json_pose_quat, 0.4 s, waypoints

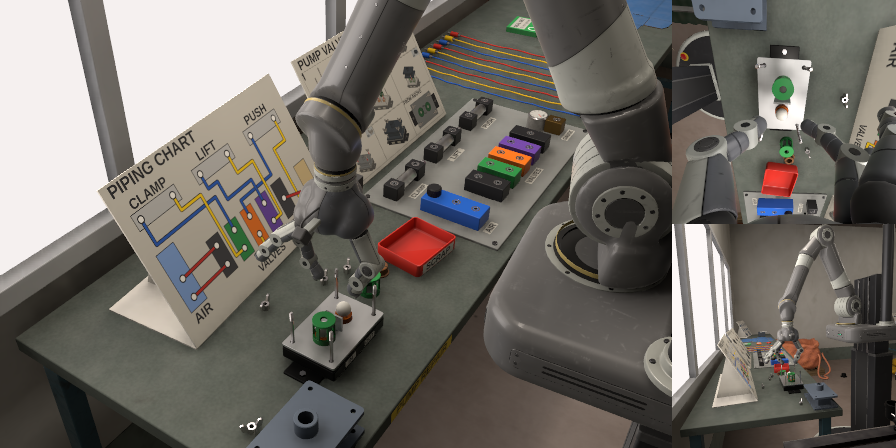R 429 30 917, 0 0 -100, 100 -9 0, 46, tips 0 -36 176, 30 120 160, 0 33 178, -30 122 160. Camera 7 796 1671, 39 -70 -60, -88 -48 0
{"arm": {"position": [0.429, 0.030, 0.917], "rotation": [0.001, -0.737, -0.676, -0.001], "gripper": 0.046, "thumb": [0.000, -0.036, 0.176], "index": [0.030, 0.120, 0.160], "middle": [0.000, 0.033, 0.178], "ring": [-0.030, 0.122, 0.160]}}

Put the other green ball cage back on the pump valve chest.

{"arm": {"position": [0.431, -0.068, 0.881], "rotation": [0.002, -0.738, -0.675, 0.001], "index": [0.030, 0.124, 0.158], "ring": [-0.030, 0.123, 0.158]}}
